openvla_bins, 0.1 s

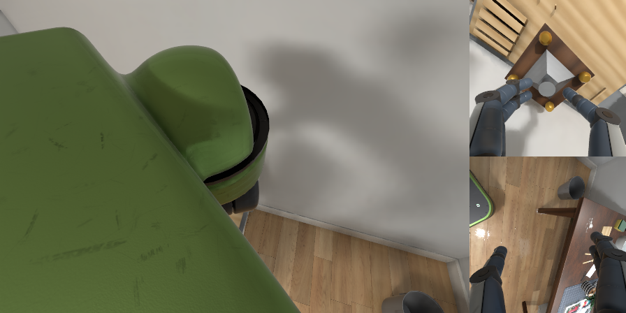R 406 718 579, 43 51 75, 90 -27 -33, 126, tips 0 -75 146, 12 74 147, -12 74 147. L -228 -168 999, 3 55 83, -96 24 -12, 47, tips 0 33 145, 12 -32 146, -12 -32 147. Base. Head 68 55. Camera 998, 0 -58 -82

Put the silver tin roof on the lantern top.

128 128 128 128 128 128 255 128 128 128 128 128 128 128 128 128 132 134 115 131 127 132 96 128 128 128 128 128 128 128 128 128 128 128 128 128 128
